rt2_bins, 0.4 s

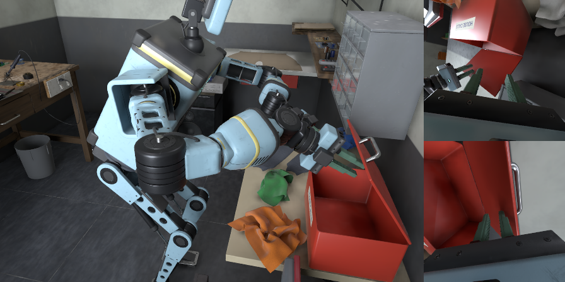R 631 -326 249, 90 2 -44, 44 0 90, 21. L 552 -98 199, 67 -71 -22, 73 69 -2, 50. Base. Camera 430 -1013 672, -19 85 -49, 97 22 0

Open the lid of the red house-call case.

0 150 129 143 128 122 128 207 119 178 117 137 169 161 139 128 128 128
